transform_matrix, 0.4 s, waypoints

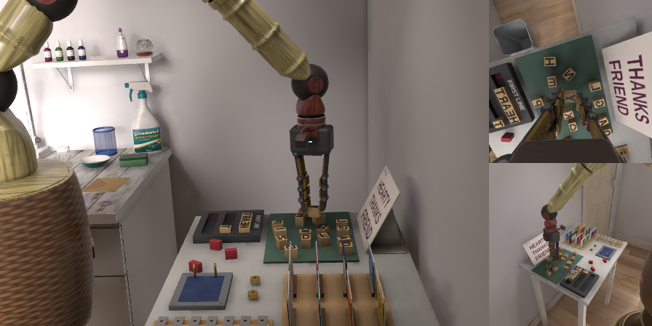R 709 -55 76, 1 0 -100, 80 -60 1, 26. Base. Camera 178 -1300 550, 27 92 -27, 95 -30 -6
matrix: 0.595 0.804 0.006 0.709 0.804 -0.595 0.000 -0.055 0.003 0.005 -1.000 0.076; gripper: 0.026
base: 0.000 0.000 0.000

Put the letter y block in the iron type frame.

matrix: 0.439 0.897 0.057 0.610 0.898 -0.439 -0.019 0.048 0.008 0.059 -0.998 0.084; gripper: 0.024
